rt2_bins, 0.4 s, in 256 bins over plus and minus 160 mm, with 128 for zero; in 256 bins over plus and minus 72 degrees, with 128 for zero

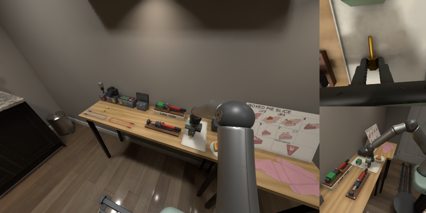R 594 138 18, 0 0 -100, -2 -100 0, 21. Camera 14 180 688, 75 28 -60, 35 -94 0

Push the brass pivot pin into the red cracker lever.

0 127 130 144 128 128 128 234
